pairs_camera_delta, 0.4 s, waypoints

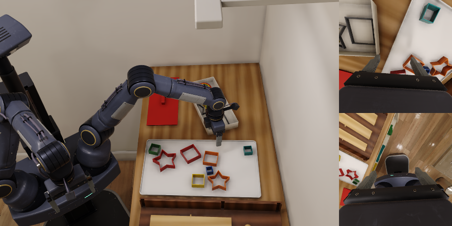R -297 267 1203, 7 67 74, -84 44 -31, 110. L 193 94 1633, 7 66 74, 24 71 -66, 86. Base. Camera 1358, -8 -67 -74

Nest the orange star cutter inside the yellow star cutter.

R: position x=+0 y=+0 z=+0 rotation rx=+0.0 ry=+0.1 rz=-0.1 | L: position x=+1 y=+126 z=-107 rotation rx=+1.0 ry=+10.4 rz=+11.5 | base forward=+0 left=+0 turn_left=+0.0
